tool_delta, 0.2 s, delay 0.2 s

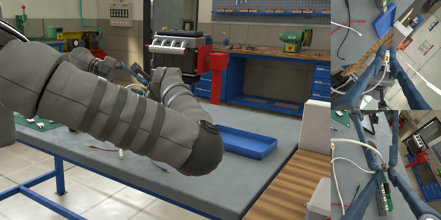R -46 260 1094, -23 33 92, 42 -82 40, 9. L -76 240 1087, 90 30 -33, 42 -82 40, 20. Camera 1282, 1 28 96, 100 -2 0

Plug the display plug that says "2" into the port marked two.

R500500500500500500491 L500500500500500500480
